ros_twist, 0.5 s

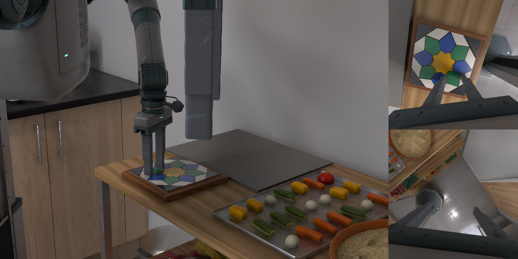R 404 -446 1332, 0 0 -100, 0 -100 0, 128. L 199 421 899, 0 1 -100, -38 -92 -1, 50. Base. Camera 445 -994 1487, -9 94 -32, 100 10 1

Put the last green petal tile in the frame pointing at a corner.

right_twist: {linear: {x: 0.000, y: 0.000, z: 0.000}, angular: {x: 0.00, y: 0.00, z: 0.00}}
right_gripper: {position: 0.128}
left_twist: {linear: {x: 0.017, y: 0.015, z: 0.044}, angular: {x: 0.00, y: 0.00, z: 0.00}}
left_gripper: {position: 0.050}
cmd_vel: {linear: {x: 0.000, y: 0.000}, angular: {z: 0.000}}
